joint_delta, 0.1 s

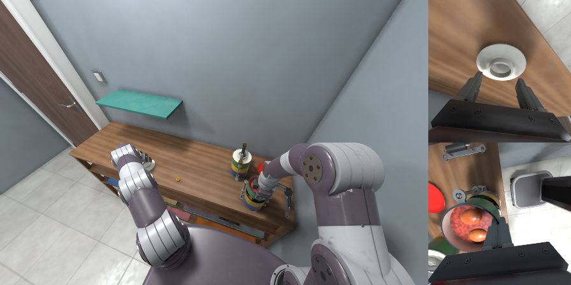R joints -19 12 33 109 1 25 -73, 367 -83 196, 1 1 -100, -100 -1 -1, 4. L joints 56 77 6 53 30 22 -52, 441 680 53, 38 22 -90, -50 87 1, 73. Torso joints 784. Base. Camera 20 28 862, 66 22 -72, 31 -95 0

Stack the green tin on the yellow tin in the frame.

R498512509496498481503496 L500501499499499500501500 B500500500
